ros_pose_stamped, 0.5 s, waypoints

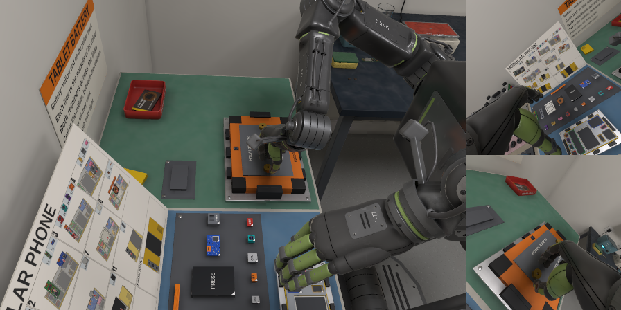R 423 -61 56, -1 1 -100, 25 -97 -1, 32, tips 15 23 124, 24 70 125, 6 70 125, -10 40 66, -21 39 60. L 409 296 248, 0 0 -100, -100 0 0, 96, tips 15 12 123, 21 -106 124, 4 -106 125, -13 -107 122, -28 -104 102. Base. Camera 575 534 710, -7 -68 -73, -100 3 7
right_pose: {position: {x: 0.4235, y: -0.0614, z: 0.0558}, orientation: {x: -0.992, y: -0.127, z: 0.003, w: 0.003}}
right_gripper: {position: 0.0319}
right_thumb: {thumb_x: 0.0149, thumb_y: 0.0233, thumb_z: 0.1239}
right_index: {index_x: 0.0235, index_y: 0.0702, index_z: 0.1252}
right_middle: {middle_x: 0.0061, middle_y: 0.0702, middle_z: 0.1249}
right_ring: {ring_x: -0.0102, ring_y: 0.0398, ring_z: 0.0663}
right_little: {little_x: -0.0211, little_y: 0.0388, little_z: 0.0599}
left_pose: {position: {x: 0.4089, y: 0.2964, z: 0.2477}, orientation: {x: 0.707, y: -0.707, z: 0.001, w: 0.002}}
left_gripper: {position: 0.0960}
left_thumb: {thumb_x: 0.0151, thumb_y: 0.0120, thumb_z: 0.1231}
left_index: {index_x: 0.0211, index_y: -0.1057, index_z: 0.1242}
left_middle: {middle_x: 0.0040, middle_y: -0.1062, middle_z: 0.1253}
left_ring: {ring_x: -0.0125, ring_y: -0.1069, ring_z: 0.1215}
left_little: {little_x: -0.0281, little_y: -0.1044, little_z: 0.1022}
base: {forward: 0.0000, left: 0.0000, turn_left: 0.000}

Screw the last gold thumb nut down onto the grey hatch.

right_pose: {position: {x: 0.4027, y: -0.0736, z: 0.1322}, orientation: {x: -0.992, y: -0.127, z: 0.003, w: 0.003}}
right_gripper: {position: 0.0596}
right_thumb: {thumb_x: 0.0149, thumb_y: 0.0093, thumb_z: 0.1239}
right_index: {index_x: 0.0235, index_y: 0.0842, index_z: 0.1252}
right_middle: {middle_x: 0.0061, middle_y: 0.0842, middle_z: 0.1249}
right_ring: {ring_x: -0.0102, ring_y: 0.0398, ring_z: 0.0661}
right_little: {little_x: -0.0208, little_y: 0.0386, little_z: 0.0600}
left_pose: {position: {x: 0.4091, y: 0.2959, z: 0.2477}, orientation: {x: 0.707, y: -0.707, z: -0.001, w: 0.001}}
base: {forward: 0.0008, left: -0.0004, turn_left: 0.000}
